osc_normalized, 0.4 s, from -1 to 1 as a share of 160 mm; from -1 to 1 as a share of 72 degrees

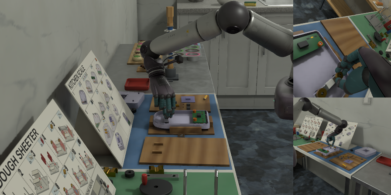R 513 198 57, 0 -2 -100, -64 77 -1, 9, tips 14 32 124, 24 55 125, 6 57 125, -11 43 56, -22 41 51. Base. Camera 60 1636 641, 33 -89 -33, -94 -34 -2

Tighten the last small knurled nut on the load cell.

[0.006, 0.002, 0.001, 0.002, -0.002, -0.665, 1.00, 0.009, -0.001, 0.000, 0.000, 0.000, 0.000, 0.000, 0.000, 0.000, 0.000, 0.000, 0.000, 0.000, 0.000, 0.000, 0.000, 0.000, 0.000]
